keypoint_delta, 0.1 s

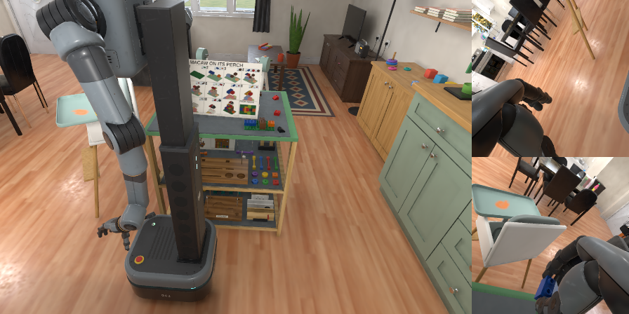R -369 436 1659, 1 100 0, -92 0 40, 25, tips 17 24 123, 25 66 125, 6 66 124, -14 43 56. L -454 905 678, -20 97 -13, 81 9 -58, 96, tips 17 13 122, 29 -106 123, 6 -107 125, -18 -107 121. Base. Camera 1520, 1 59 81, 100 -2 0

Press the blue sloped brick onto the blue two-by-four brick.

R534466474487500508511500487t504530490i499483495m500486495r500500500 L500500500i500500500m500500500 B500500500
